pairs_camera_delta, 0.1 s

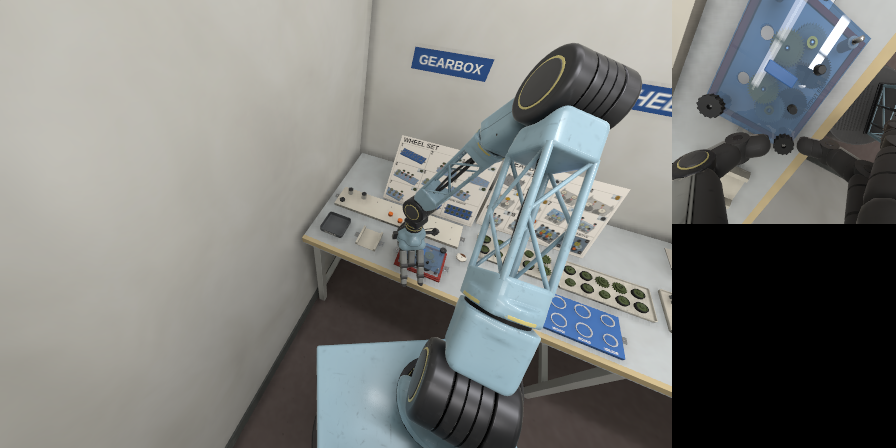R 267 126 1052, 0 66 75, 6 75 -66, 31, tips 0 -28 157, 30 125 157, 0 26 160, -30 124 157. Base. Camera 931, 0 -63 -78

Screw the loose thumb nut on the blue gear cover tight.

position x=-1 y=-1 z=-1 rotation rx=+0.0 ry=-0.9 rz=-1.2 grip=-8 thumb thumb_x=+0 thumb_y=+5 thumb_z=+1 index index_x=+0 index_y=+0 index_z=+0 middle middle_x=+0 middle_y=-5 middle_z=+0 ring ring_x=+0 ring_y=-1 ring_z=+1 | base forward=+0 left=+0 turn_left=+0.0
